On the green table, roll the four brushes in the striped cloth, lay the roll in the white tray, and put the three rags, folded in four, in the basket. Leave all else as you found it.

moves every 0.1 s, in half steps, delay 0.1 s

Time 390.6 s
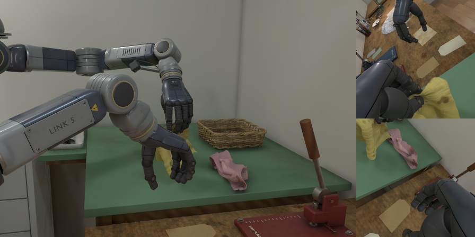C512 R495567415504599510577491564040t515519624i521574625m504575625r487574622l472577609e428544335 L496556474501600498475502597000t517456622i522444627m502450626r487453622l472451610e425514536

hold
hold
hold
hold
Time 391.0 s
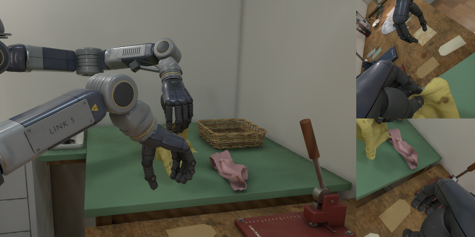C512 R495567415504599510577491564040t515519624i521574625m504575625r487574622l472577609e428544335 L496556474501600498475502597000t517456622i522444627m502450626r487453622l472451610e425514536

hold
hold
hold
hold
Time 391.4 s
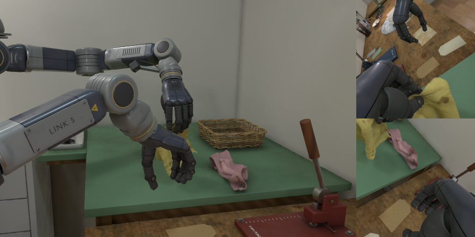C512 R495567415504599510577491564040t515519624i521574625m504575625r487574622l472577609e428544335 L496556474501600498475502597000t517456622i522444627m502450626r487453622l472451610e425514536

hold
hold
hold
R496496506t500502500i500498500m500498500r500498500l500498500 L492490524498486500500
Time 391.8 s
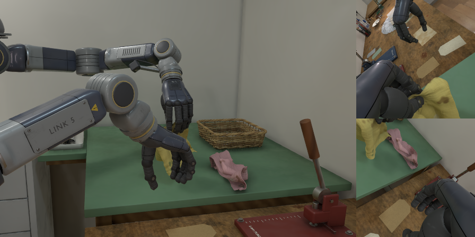C512 R495567415504599510577491564040t515519624i521574625m504575625r487574622l472577609e428544335 L496556474501600498475502597000t517456622i522444627m502450626r487453622l472451610e425514536

R494496510t501506500 L486482546498472500500
R492494512t500502500 L484476556498466500500
R492494512498502500500 L484476554500468500500
R494494512 L486478554500468500500e456482540
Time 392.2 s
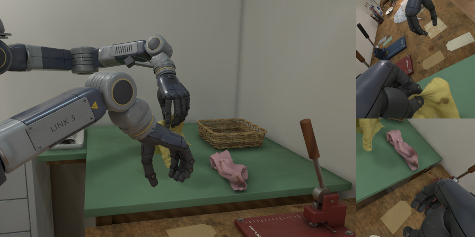C512 R494566417504599510577491563035t515522624i521572625m504573625r487573622l472575609e429544335 L493552484501600498454503589000t517456622i522444627m502450626r487453622l472451610e416513545

R494494510 L488478552500468500500e458476536
R494494510 L486478552500468500500
R494494512502502500500 L486478552500468498500
R492494520e512492506 L486482556498466498500
